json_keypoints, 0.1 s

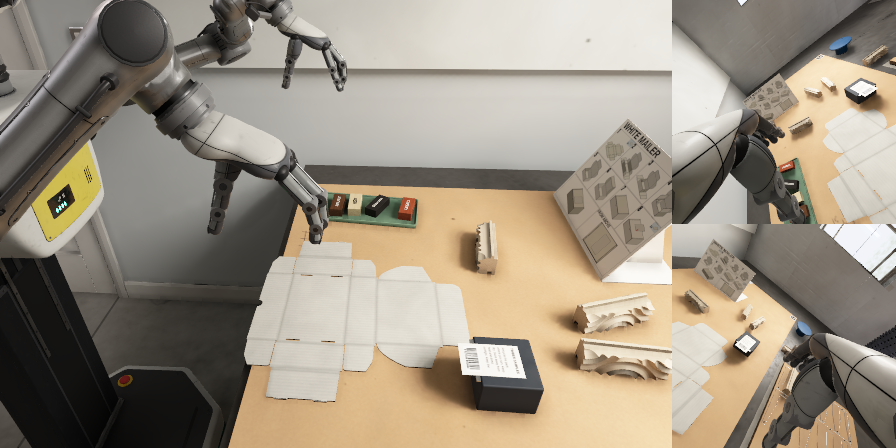R 588 -313 483, 0 0 -100, 100 0 0, 104, tips 9 -10 133, 25 112 135, 7 113 135, -11 113 131. L 589 264 464, 0 0 -100, -100 0 0, 104, tips 9 10 133, 25 -112 135, 6 -113 135, -11 -113 131. Base. Camera 704 -786 805, -6 82 -56, 100 5 -2
{"right": {"points": [587.7, -312.3, 602.7, 525.8, -312.8, 482.8, 649.5, -312.6, 482.7], "thumb": [8.8, -9.9, 133.1], "index": [24.9, 112.2, 134.9], "middle": [6.5, 112.7, 135.3], "ring": [-11.4, 113.1, 131.3]}, "left": {"points": [588.9, 264.1, 583.9, 526.8, 263.7, 464.0, 650.5, 263.8, 463.8], "thumb": [8.8, 9.9, 133.1], "index": [24.9, -112.5, 134.8], "middle": [6.5, -112.6, 135.3], "ring": [-11.4, -113.2, 131.3]}, "base": [0.0, 0.0, 0.000]}

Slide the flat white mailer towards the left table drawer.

{"right": {"points": [589.2, -315.1, 601.4, 527.1, -315.3, 481.6, 650.8, -315.2, 481.3]}, "left": {"points": [590.3, 261.3, 584.1, 528.2, 261.2, 464.2, 651.9, 261.2, 464.0]}, "base": [-0.9, 38.9, -0.027]}
